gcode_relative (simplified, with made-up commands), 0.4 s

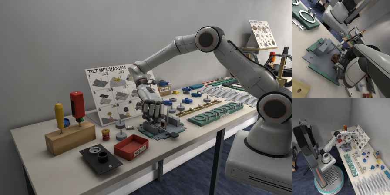R 571 36 27, -2 24 -97, -92 37 11, 7, tips 25 46 155, 25 87 156, 9 62 105, -14 57 94, -30 56 84. Base. Camera 121 881 476, 47 -83 -31, -87 -50 1

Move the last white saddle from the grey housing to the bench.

G91 G1 X-0.2 Y0.5 Z0.0 A0.0 B0.0 C0.0 S0.0
M100 (thumb) -0.1 4.9 0.0
M100 (index) 0.3 -4.2 -0.2
